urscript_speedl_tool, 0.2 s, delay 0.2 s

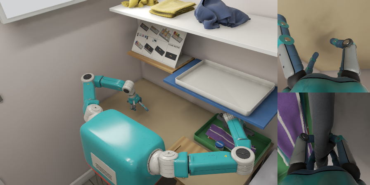R 522 1039 993, 45 79 43, 89 -43 -15, 18, tips 0 -18 121, 12 0 122, 0 13 121, -15 0 122. L -98 1059 1272, 20 96 19, -62 28 -73, 47, tips 0 30 123, 96 0 108, 0 -30 123, -92 0 112. Base. Camera 1153, -5 59 80, 100 8 0

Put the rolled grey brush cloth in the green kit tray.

speedl(in_tool([-0.001, 0.002, 0.000, 0.00, 0.00, 0.00]), a=5) # right
rq_move(249) # right
set_thumb([0.000, 0.000, 0.000]) # right
set_index([0.000, 0.000, 0.000]) # right
set_middle([0.000, 0.000, 0.000]) # right
set_ring([0.000, 0.000, 0.000]) # right
speedl(in_tool([0.000, 0.000, 0.000, 0.00, 0.00, 0.00]), a=5) # left
rq_move(159) # left
set_thumb([0.000, 0.000, 0.000]) # left
set_index([0.000, 0.000, 0.000]) # left
set_middle([0.000, 0.000, 0.000]) # left
set_ring([0.000, 0.000, 0.000]) # left
set_base([0.000, 0.000, 0.00])
